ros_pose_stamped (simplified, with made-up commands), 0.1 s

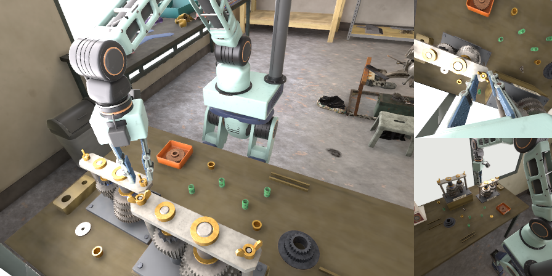R 600 24 215, 0 0 -100, -61 79 0, 30. Base. Camera 855 392 649, -64 -42 -64, -50 87 -7
pose: {position: {x: 0.6002, y: 0.0244, z: 0.2145}, orientation: {x: -0.325, y: 0.946, z: 0.000, w: 0.001}}
gripper: {position: 0.0296}
base: {forward: 0.0000, left: 0.0000, turn_left: 0.000}

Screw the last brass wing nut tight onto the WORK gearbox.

pose: {position: {x: 0.5898, y: 0.0189, z: 0.2483}, orientation: {x: -0.325, y: 0.946, z: 0.000, w: 0.001}}
gripper: {position: 0.0696}
base: {forward: 0.0000, left: 0.0001, turn_left: 0.000}
